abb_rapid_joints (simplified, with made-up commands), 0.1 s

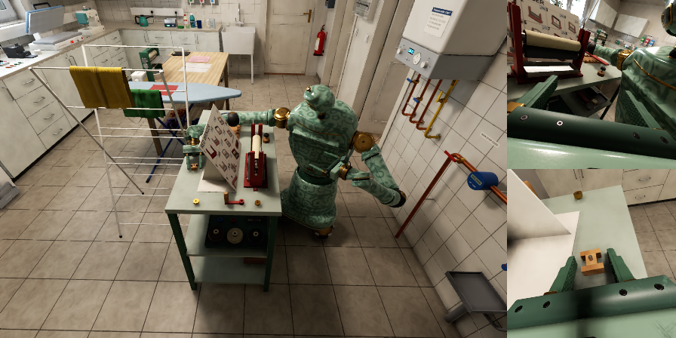R joints 91 68 -59 65 -72 69 -80, 712 -465 20, 64 57 -51, 67 -74 1, 53. L joints 61 50 -21 126 -64 73 -59, 439 103 143, -21 -98 -7, -97 20 10, 110. Torso joints 90. Base. Camera 1374 333 834, -65 -42 -64, -55 83 2
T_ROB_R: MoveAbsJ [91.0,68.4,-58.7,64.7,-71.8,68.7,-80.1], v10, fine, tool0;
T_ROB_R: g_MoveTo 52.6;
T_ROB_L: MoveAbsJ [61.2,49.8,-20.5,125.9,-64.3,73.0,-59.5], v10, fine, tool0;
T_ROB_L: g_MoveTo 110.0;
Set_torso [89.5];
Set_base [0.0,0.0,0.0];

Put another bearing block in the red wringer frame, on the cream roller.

T_ROB_R: MoveAbsJ [91.0,68.5,-58.7,64.8,-71.9,68.7,-80.0], v10, fine, tool0;
T_ROB_R: g_MoveTo 12.6;
Set_base [-0.1,-0.1,0.0];
